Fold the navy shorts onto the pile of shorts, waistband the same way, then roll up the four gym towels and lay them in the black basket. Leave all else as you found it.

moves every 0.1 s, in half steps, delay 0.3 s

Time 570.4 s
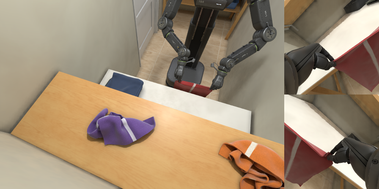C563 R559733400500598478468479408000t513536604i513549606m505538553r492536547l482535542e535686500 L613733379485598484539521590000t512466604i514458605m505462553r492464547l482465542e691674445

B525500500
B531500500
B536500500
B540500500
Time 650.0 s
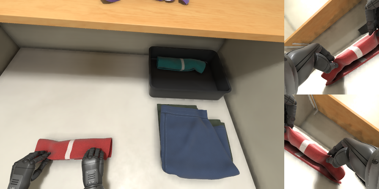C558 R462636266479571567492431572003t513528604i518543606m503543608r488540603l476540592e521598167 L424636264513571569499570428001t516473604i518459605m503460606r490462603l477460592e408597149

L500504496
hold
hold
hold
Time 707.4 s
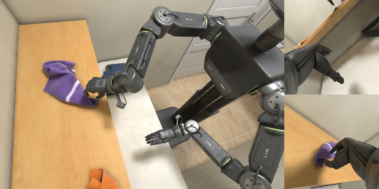C560 R468627313468595503406468507015t513520604i513558605m505536563r492534555l482533550e532583382 L543681284449585487582553522081t513511603i518411604m503411606r489410602l477412586e629635238

Ri500501500
Rt500494501i500507501m500501506
Rt500484502i501516502m499505522
Rt500475500i505524500m499532539
Rt500476498i506522498m498551535
Rt500484497i505515497m500542518
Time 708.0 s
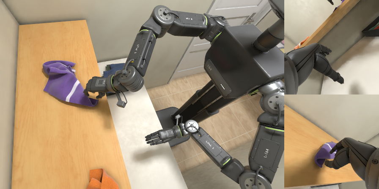C560 R469626313469595502405469507017t513519605i513560606m505536564r492534556l482533550e532583382 L542681284449585487582553522081t513511603i518411604m503411606r489410602l477412586e629635238

Ri503507498m503526503
Rm502510499
hold
Rt500504501i500496501m501494500
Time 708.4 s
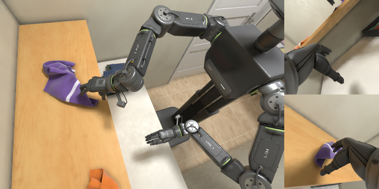C560 R469626313469595503405469507078t513492604i519587605m503580606r492534556l482533550e532583382 L543681284449585487582553522081t513511603i518411604m503411606r489410602l477412586e629635238

R504500501500500498500t500510501i500490501m500488500
R506504501499502494500t500514501i500488500m500488500
R510508499499502492500t500513500m500488500e504496487
R512512498499502490500t500511500i500492499m500488500e504494483
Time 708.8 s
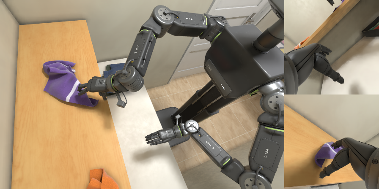C560 R469626313469595503405469507081t512490603i520588605m505588605r492534556l482533550e532583382 L543681284449585487582553522081t513511603i518411604m503411606r489410602l477412586e629635238

R512514496498502488500t500512500i500489500m500488500e506492485
R512512496498502488500t500513500i500487500m500488500e506494487
R510512499498502488500t500512500i500488500m500488500
R510510499499500490500t500510500i500489500m500495500
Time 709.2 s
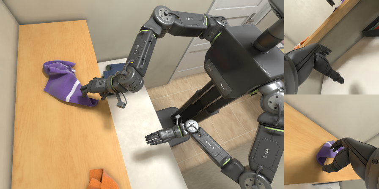C560 R470628313472596502404472507054t513506604i520574605m505571605r492534556l482533550e533582381 L542681284449585487582553522081t513511603i518411604m503411606r489410602l477412586e629635238

R508508499501500492500t500503500i500495500m500495500
Rt500503500i500496500
R504502501t501506499i500497500m500495499r500500499
Rt500501500i500499500m500499500r499500500
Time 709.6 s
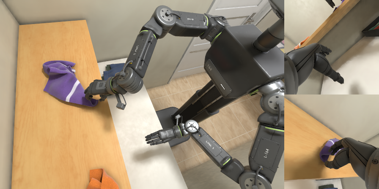C560 R471630312479598502403478509026t512520605i520559605m505558605r492534556l482533550e533582380 L543681284449585487582553522081t513511603i518411604m503411606r489410602l477412586e629635238

Rt500501500
Rt500499500
R503498504
hold
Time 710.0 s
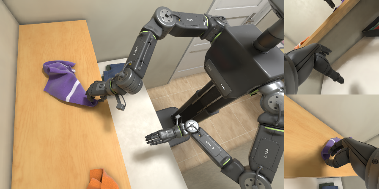C560 R472631311481598502402481508018t513524604i520555605m505554605r492534555l482533550e533582379 L543681284449585487582553522081t513511603i518411604m503411606r489410602l477412586e629635238

R503502504
R503506504
R503512504
R503516504
R503520504
R505522503
R505522503
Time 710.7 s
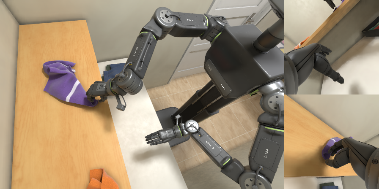C560 R472632311481598502402481508019t513524604i520556605m505555605r491534555l482533550e533583379 L543681284449585487582553522081t513511603i518411604m503411606r489410602l477412586e629635238

R505520503
R503516504
R503512504
hold
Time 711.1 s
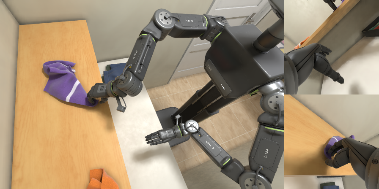C560 R472635311481598502402481508019t513524604i520556605m505555605r491534555l482533550e533584379 L543681284449585487582553522081t513511603i518411604m503411606r489410602l477412586e629635238

hold
Rt500499500
hold
hold
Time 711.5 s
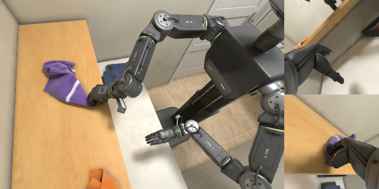C560 R472638311481598502402481508019t513524604i520556605m505555605r491534555l482533550e533586379 L543681284449585487582553522081t513511603i518411604m503411606r489410602l477412586e629635238

hold
R500500502i500499500m500498500
Rt500503501i500495500m500495500
R502500500m500495500
R502502500t500504500i500495500m500494500
R500502498t500506500i500495500m500494500
Rt500506500i500495500m500494500
R500502500t500505500i500494500m500494500
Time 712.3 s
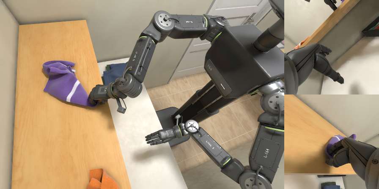C560 R472638311481598502402481508012t513526605i520552605m505550606r491534555l482533550e533586378 L543681284449585487582553522081t513511603i518411604m503411606r489410602l477412586e629635238

Rt500505500i500494500m500494500
Rt500506499i500494499m500493499
Rt500508499i500492498
Rt501512496i498493497m499493496
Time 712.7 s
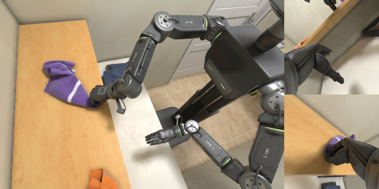C560 R472638311481598502402481508002t512531605i520546606m505545606r491534555l482533550e533586378 L543681284449585487582553522081t513511603i518411604m503411606r489410602l477412586e629635238

Rt503529487i495485494m498485491r500500498l500500498
Rt506542474i492478489m496478485
R502502502t507544470i493475487m497476483r500500498l501500498
Ri494476486r500500498l501500498
